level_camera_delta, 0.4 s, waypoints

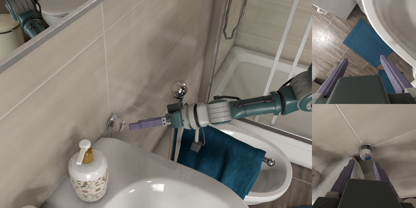R -23 671 661, -90 40 17, 38 53 75, 48. L 204 577 -4, 0 100 0, -33 0 94, 80. Camera 698, 3 67 74, 100 -4 0

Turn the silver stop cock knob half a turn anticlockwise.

R487507507486502506500 L500501500
